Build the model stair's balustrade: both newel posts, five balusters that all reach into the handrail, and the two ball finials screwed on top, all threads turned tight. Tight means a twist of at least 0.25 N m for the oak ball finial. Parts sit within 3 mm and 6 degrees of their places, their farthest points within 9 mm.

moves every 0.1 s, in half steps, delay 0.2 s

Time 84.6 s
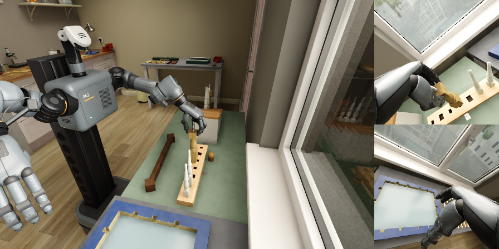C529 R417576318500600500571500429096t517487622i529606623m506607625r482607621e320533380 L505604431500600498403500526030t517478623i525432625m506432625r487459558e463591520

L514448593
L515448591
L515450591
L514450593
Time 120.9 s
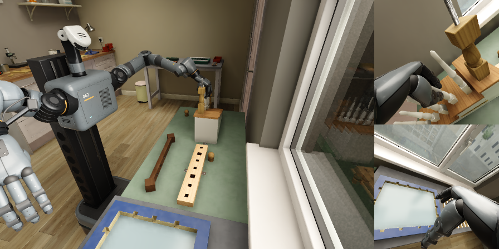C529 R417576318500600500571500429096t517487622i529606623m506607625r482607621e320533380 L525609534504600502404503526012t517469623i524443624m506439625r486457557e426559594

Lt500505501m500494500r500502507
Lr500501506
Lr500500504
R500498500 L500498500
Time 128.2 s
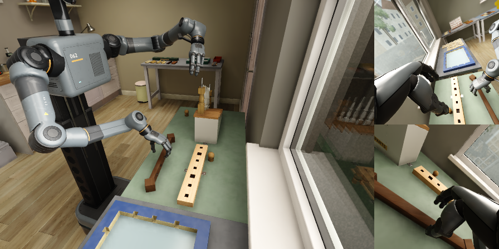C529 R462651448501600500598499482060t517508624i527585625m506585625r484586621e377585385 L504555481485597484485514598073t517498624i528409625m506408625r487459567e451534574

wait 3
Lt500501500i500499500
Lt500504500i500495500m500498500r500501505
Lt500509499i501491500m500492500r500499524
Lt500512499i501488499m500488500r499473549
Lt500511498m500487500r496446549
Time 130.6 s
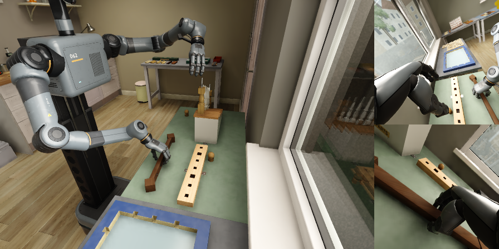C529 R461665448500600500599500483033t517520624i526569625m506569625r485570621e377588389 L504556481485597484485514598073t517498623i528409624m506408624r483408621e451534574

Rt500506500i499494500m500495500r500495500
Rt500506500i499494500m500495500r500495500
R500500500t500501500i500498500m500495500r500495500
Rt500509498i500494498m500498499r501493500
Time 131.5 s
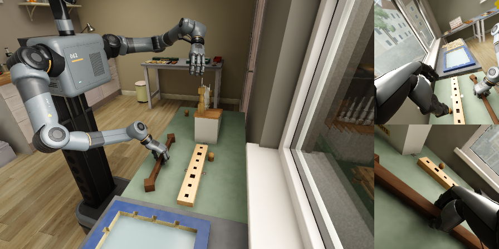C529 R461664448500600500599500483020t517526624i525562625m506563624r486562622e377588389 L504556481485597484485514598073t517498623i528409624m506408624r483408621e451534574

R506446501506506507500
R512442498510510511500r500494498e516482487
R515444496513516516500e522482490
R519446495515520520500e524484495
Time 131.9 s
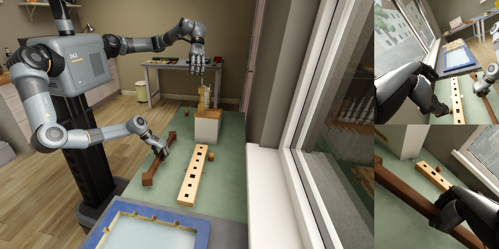C529 R461655448496600503598504480020t518527624i525563625m506562624r486561621e378585386 L504556481485597483485514598073t517498623i528409624m506408624r483408621e451534574

R520446498519522521500
R519446497520522524500
R519446495520522524500
R520446494520522524500
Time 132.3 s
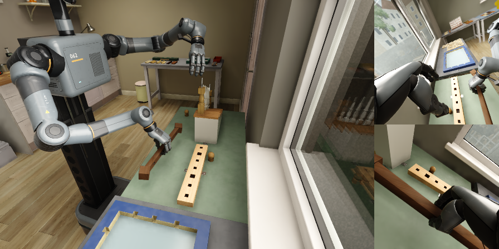C529 R465642447481596519591525466019t518527624i525563625m506562624r486561621e383582386 L504556481485597483485514598073t517498623i528409624m506408624r483408621e451534574

R520448494520522524500
R520448494518522523500
R519448495518522523500
R519448495518522523500
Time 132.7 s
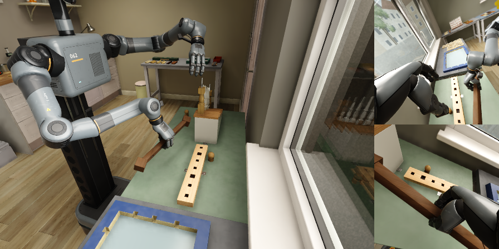C529 R469632447470589535579543458019t518527624i525563625m506562624r486561621e388580387 L504556481485597484485514598073t517498623i528409624m506408624r483408621e451534574

R520448494520522524500
R520448494521524522500
R518450495519524521500e525484507
R518450495518522523500
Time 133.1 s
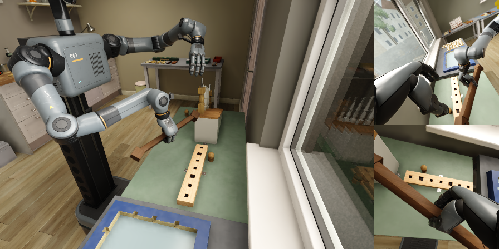C529 R473621446463576553562563453019t518527624i525563625m506562624r486561621e394578390 L504556481485597483485514598073t517498623i528409624m506408624r483408621e451534574

R518450495520522524500t503539483i498475489
R518450495520522524500 L499500497
R518450495518522523500 L497504492
R518450495519522521500e522478501 L494510480
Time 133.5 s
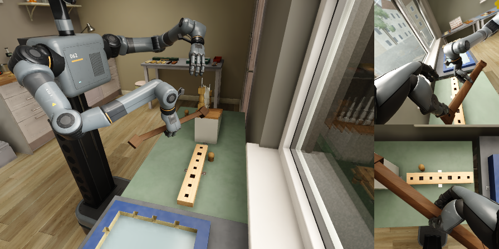C529 R477610446462560570541579455019t518527624i525563625m506562624r486562621e399574392 L504556481485597484485514598073t517498623i528409624m506408624r483408621e451534574

R515450496521522522500e519470491 L489516465e507504488
R514450493520522524500e519464486 L487524451e511506481
R514450493520522524500e517464486 L486528442
R516450494518524523500e515472491 L486530437
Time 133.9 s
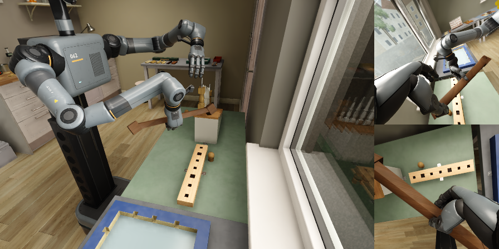C529 R481597446467540586517592463019t517527624i525563625m506562624r486562621e404568391 L502559474484597483485514598073t517498623i528409624m506408624r483408621e453535572

R515450496518524523500e513472490 L484532436
R514454497519520521500e508474491 L483530443
R512460498518518519500e507482494 L485524450
R508468497513514514500 L487518460
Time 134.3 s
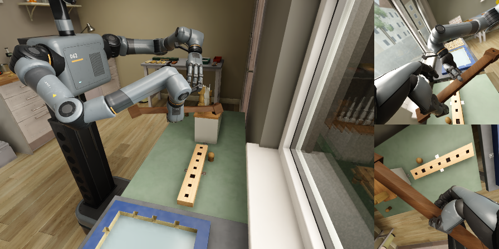C529 R484588445476524594497597474019t517527624i525563625m506562624r486562621e407562389 L499565462484597484485514598073t517498623i528409624m506408624r483408621e456539565

R505476498509510510500 L492514473
R503486499505506504500 L496508485
R499494502502502501500
R499498502
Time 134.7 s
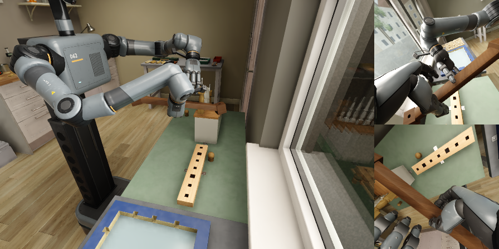C529 R486581444484513598485598484019t517527624i525563625m506562624r486562621e407561389 L497569454484597483485514598073t517498623i528409624m506408624r483408621e458541561

hold
hold
hold
L498504495t500494500i499506500m500505500r500505500
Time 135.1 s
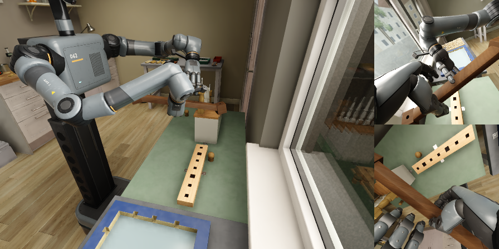C529 R486581445484513598485598484019t517527624i525563625m506562624r486562621e407561389 L497569454485597483485515598073t517498623i528409624m506408624r483408621e458541561

L498510490501500503500
L496520485502498505500t500494500i499506500m500505500r500505500
L494528480503498508500t500494500i499506500m500505500r500505500
L492532479t500495500i499506500m500505500r500505500
L493534482500500504500t500495500i499505500m500505500r500505500
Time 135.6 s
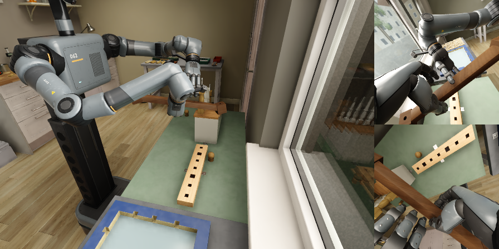C529 R486581445484513598485598484019t517527624i525563625m506562624r486562621e407561389 L496572452482597484484513598062t517492623i527415624m506414624r484413621e459543558

L492534488t500495500i500505500m500505500r500505500
L492532494i500505500m500505500r500505500
L493524497t500496500i500505500m500505500r500505500
L494514498t500496500i500505500m500505500r500505500
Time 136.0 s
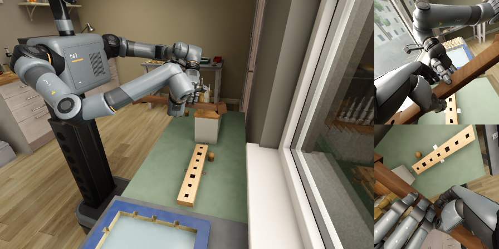C529 R486581445484513598485598484019t517527624i525563625m506562624r486562621e407561389 L495580448479597485484512598049t517486623i526422625m506420624r484420621e459546556

L498506499t500496500i500504500m500505500r500505500
Lt500496500i500504500m500505500r500505500
Lt500496500i500504500m500505500r500505500
Li500499500m500505500r500505500
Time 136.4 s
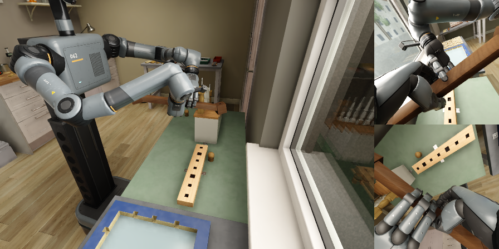C529 R486581445484513598485598484019t517527624i525563625m506562624r486562621e407561389 L494583448479597485484512598038t517481623i526428625m506427624r485427621e459547556

Lt499500500i500501500m500500499r500506500
Lt501486497i499508498m500503498r500504500
Lt502471492i499517496m500507498r500504499
Lt504461486i498521493m500511497r500506498
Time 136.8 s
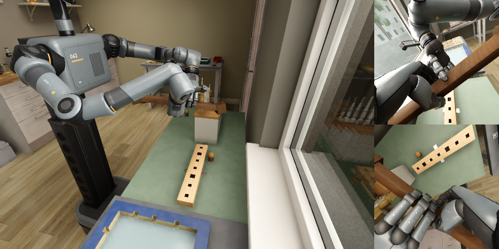C529 R486581445484513598485598484019t517527624i525563625m506562624r486562621e407561389 L494583448479597484484512598036t517481624i526428625m506429624r485431621e459547556

Rt502538483m500489495 Lr501507498
Lt504461485i498522493m500512496
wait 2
R499500497t501530490i498481493m500491497r500495498
Rt500511498i499493498m500497499r500498499
R499498497t500499500i500501500m500501500r500501500
Ri500501500m500501500
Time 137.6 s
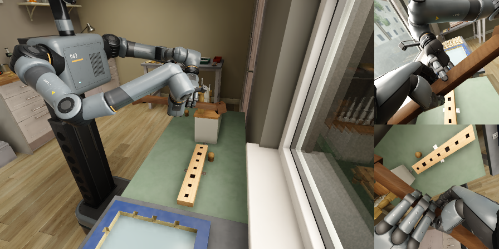C529 R486581445484513598485598484020t517526624i525563625m506563625r486562621e407561389 L494583448479597485484512598032t517478623i526430624m506430624r485431621e459547556

R499498497t500499500i500502500m500502500r500502500
Rt500498500i500502500m500502500r500502500
R501498494t500495499i501506499m500505499r499506500
R502498490t500492500i501511499m500511500r499511500
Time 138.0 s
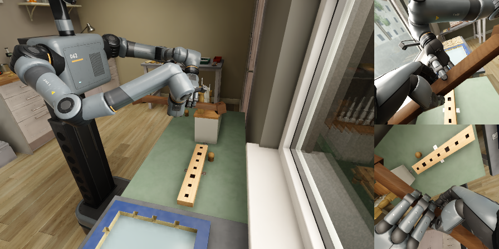C529 R486581444484513598485598484025t517524624i525566626m506565625r486564621e407561389 L494583448479597485484512598032t517478623i526430624m506430624r485431621e459547556

R503496477t500489500i501514499m500515500r499511500
R504494465t500487500i501514500m500515500r499513500
R507494453t499491500r499512500e503472484
R509492449e503464482
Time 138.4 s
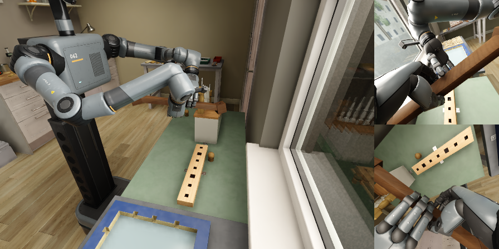C529 R487580441484513598485598484047t517515624i526579625m506578625r485575621e407560388 L494583448479597485484512598032t517478623i526430624m506430624r485431621e459547556

R508492457
R503496473
R501498487
hold
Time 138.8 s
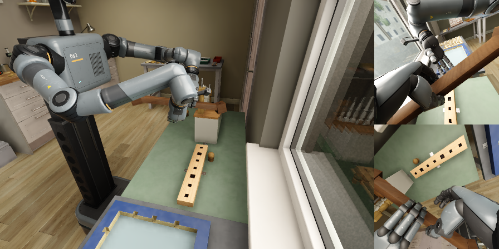C529 R489579430484513598485598484061t516508624i527585625m506585624r484585621e408554385 L494583448479597485484512598032t517478623i526430624m506430624r485431621e459547556

hold
hold
R498498504499498497500 L502494505502498501500
R499498508496496494500 L508490512502494501500
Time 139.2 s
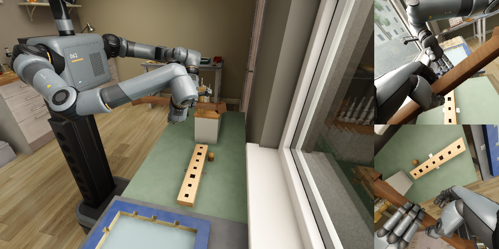C529 R489579430484513598485598484061t516508624i527585625m506585624r484585621e408554385 L494583448479597485484512598032t517478623i526430624m506430624r485431621e459547556

R499498513491494490500 L516486524499492502500
R497498518489490484500 L522482534499490502500t505462485m500511497
R496496524487486479500 L532476547499486502500
R497496527485486478500 L538472553498482504500e490476533
